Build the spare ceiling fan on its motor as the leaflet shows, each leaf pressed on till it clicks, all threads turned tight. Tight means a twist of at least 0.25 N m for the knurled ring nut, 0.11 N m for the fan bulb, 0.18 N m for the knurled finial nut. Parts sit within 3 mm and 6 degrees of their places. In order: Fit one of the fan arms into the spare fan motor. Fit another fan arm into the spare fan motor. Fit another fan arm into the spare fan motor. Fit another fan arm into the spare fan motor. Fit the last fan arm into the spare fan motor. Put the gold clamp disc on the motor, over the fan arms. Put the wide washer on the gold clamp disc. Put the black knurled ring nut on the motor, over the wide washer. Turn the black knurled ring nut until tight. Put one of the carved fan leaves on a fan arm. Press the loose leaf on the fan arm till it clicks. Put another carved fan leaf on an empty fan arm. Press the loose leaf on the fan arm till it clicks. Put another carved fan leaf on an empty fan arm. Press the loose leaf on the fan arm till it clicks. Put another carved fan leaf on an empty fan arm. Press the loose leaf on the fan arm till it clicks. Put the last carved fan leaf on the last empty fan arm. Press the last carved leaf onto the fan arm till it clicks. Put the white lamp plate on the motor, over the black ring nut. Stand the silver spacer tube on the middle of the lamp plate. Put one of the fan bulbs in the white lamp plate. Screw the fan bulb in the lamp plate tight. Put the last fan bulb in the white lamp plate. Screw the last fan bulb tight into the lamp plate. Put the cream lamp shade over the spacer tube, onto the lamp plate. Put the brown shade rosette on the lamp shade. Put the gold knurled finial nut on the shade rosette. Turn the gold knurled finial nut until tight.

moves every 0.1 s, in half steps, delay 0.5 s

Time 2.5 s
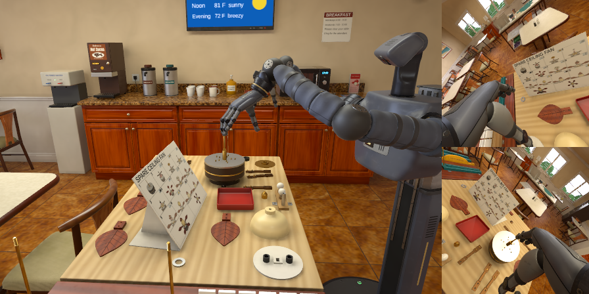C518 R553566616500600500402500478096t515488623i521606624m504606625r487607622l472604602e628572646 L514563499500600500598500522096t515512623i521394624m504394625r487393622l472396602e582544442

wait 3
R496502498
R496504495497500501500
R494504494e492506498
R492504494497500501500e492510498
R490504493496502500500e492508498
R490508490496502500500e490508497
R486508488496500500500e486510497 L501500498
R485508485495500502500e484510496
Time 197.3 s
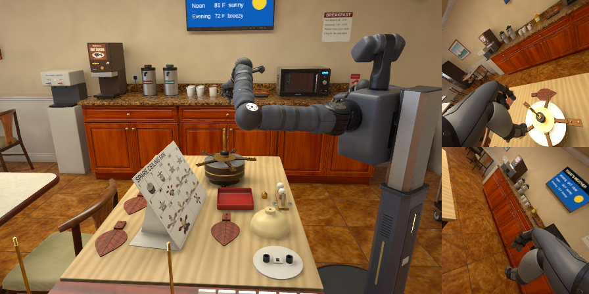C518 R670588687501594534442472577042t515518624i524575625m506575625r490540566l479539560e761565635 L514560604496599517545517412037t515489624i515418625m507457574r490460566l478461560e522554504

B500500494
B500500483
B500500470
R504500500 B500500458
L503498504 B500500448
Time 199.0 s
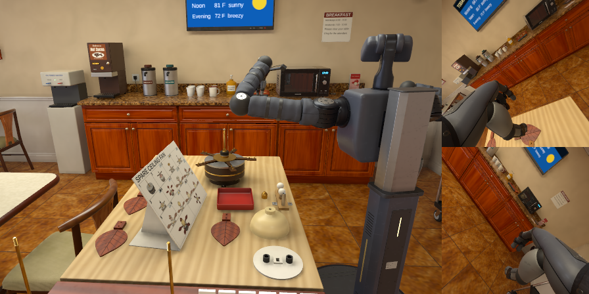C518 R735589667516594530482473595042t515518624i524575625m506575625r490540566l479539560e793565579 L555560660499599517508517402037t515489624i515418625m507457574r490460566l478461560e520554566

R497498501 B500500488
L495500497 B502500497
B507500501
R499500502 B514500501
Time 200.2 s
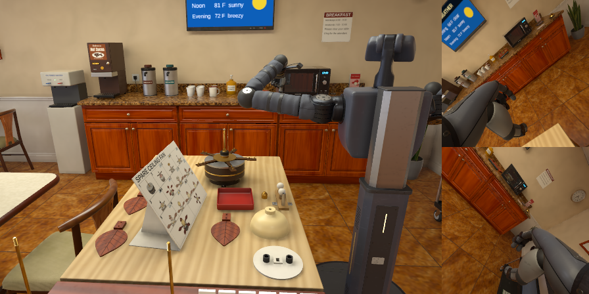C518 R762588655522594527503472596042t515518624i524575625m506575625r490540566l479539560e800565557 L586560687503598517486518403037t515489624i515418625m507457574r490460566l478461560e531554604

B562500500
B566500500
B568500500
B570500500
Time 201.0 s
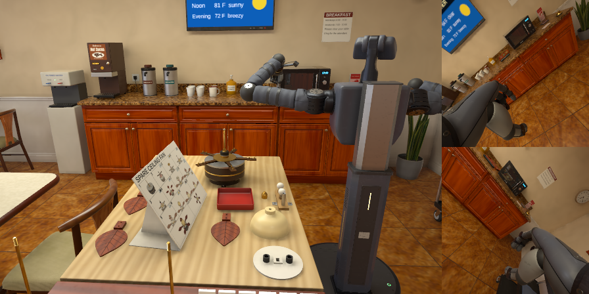C518 R768588700522594527503472596042t515518624i524575625m506575625r490540566l479539560e807565602 L592560732503598517486518402037t515489624i515418625m507457574r490460566l478461560e537554649

B572500500
B571500500
B569500500
B566500500
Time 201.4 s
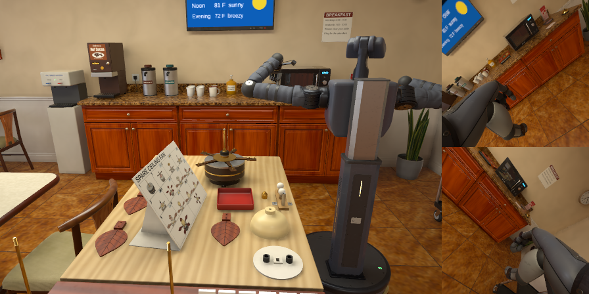C518 R772588731522594526503472596042t515518624i524575625m506575625r490540566l479539560e811565633 L596560763503598517486517402037t515489624i515418625m507457574r490460566l478461560e541554680

B563500500
B559500500
B555500500
B550500500
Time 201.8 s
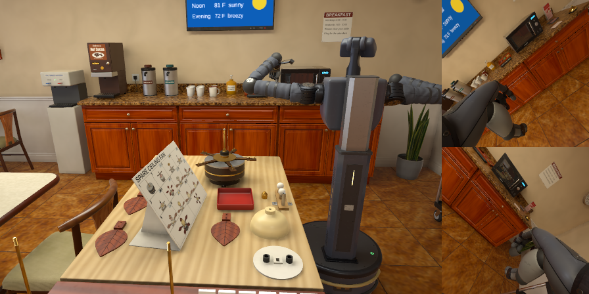C518 R777589763522594526503472596042t515518624i524575625m506575625r490540566l479539560e815565664 L600560795503598517486517402037t515489624i515418625m507457574r490460566l478461560e546554711

B545500499
B540500499
B534500500
B528500500
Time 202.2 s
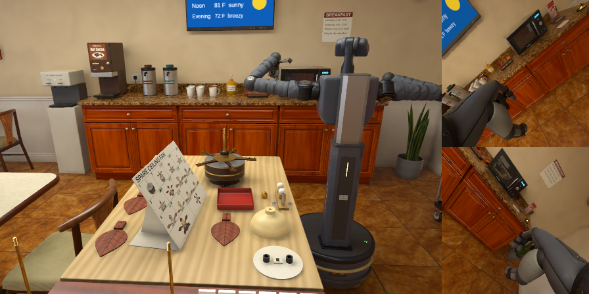C518 R781589790522594526503472596042t515518624i524575625m506575625r490540566l479539560e819565691 L604560822503599517486517402037t515489624i515418625m507457574r490460566l478461560e549554738

B522500500
B515500500
B508500500
B503500501
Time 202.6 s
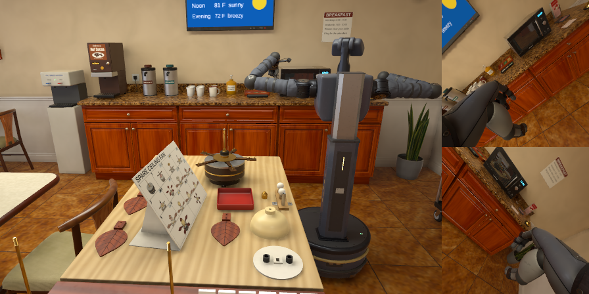C518 R784589810522594526503472596042t515518624i524575625m506575625r490540566l479539560e822565711 L607560842503599517486517402037t515489624i515418625m507457574r490460566l478461560e552554758

B503500505
B505500511
B509500518
B512500525
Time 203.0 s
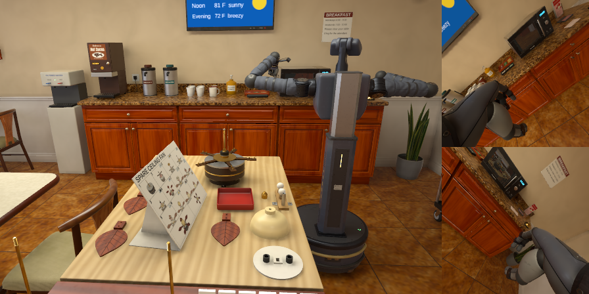C518 R785589820522594526503473596042t515518624i524575625m506575625r490540566l479539560e823565721 L609561852503599517486517402037t515489624i515418625m507457574r490460566l478461560e554554768

L498502504 B515500532
R499500502 L497500501500498500500 B518501538
B522501544
R496500503 B525501548
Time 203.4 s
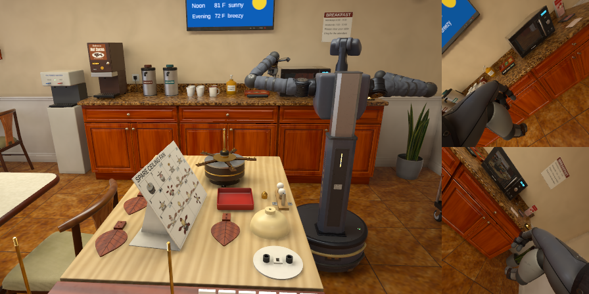C518 R784588822522594527502472596042t515518624i524575625m506575625r490540566l479539560e823565725 L607560852502598517488518402037t515489624i515418625m507457574r490460566l478461560e553554768

L499502502 B527501553
B529502559
B532502565
B534502568
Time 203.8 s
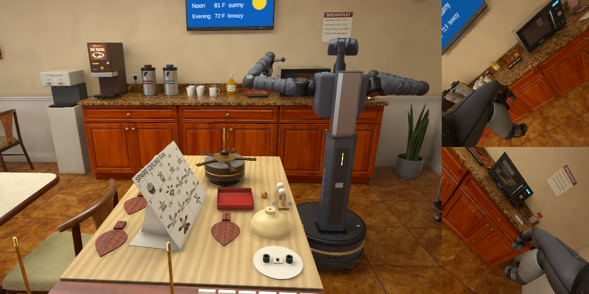C518 R774588838519594529493472596042t515518624i524575625m506575625r490540566l479539560e822566744 L595560851501598517497517402037t515489624i515418625m507457574r490460566l478461560e549554762

B535502571
B537503575
L498500499 B539503578
B540503579
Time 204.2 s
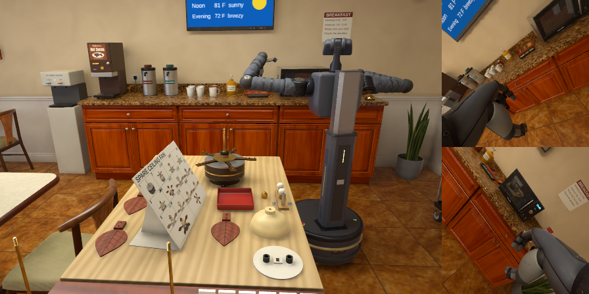C518 R753589863514594531478472593042t515518624i524575625m506575625r490540566l479539560e815566778 L574560847498598517513517402037t515489624i515418625m507457574r490460566l478461560e543554752

B541503581
B542503584
R498498499 L499500497 B542504584
B542504585
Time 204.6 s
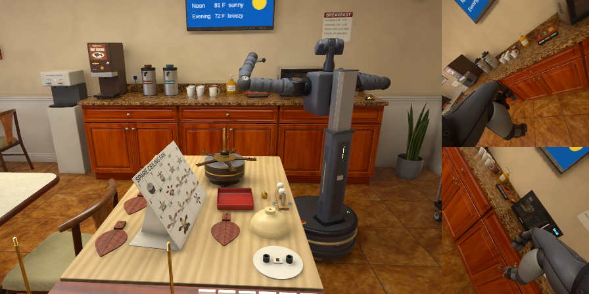C518 R719589889507594534458472586042t515518624i524575625m506575625r490540566l479539560e798566820 L548560835494598516534517408037t515489624i515418625m507457574r490460566l478461560e538554736

B542504583
B542503581
B541503581
B540504581
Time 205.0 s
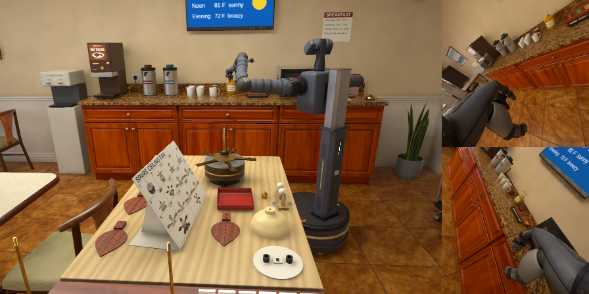C518 R674589911499594534438472573042t515518624i524575625m506575625r490540566l479539560e768566863 L521560816490598514556517419037t515489624i515418625m507457574r490460566l478461560e537554717

B539504579
B537503573
R501500498 B536503569
B534503568
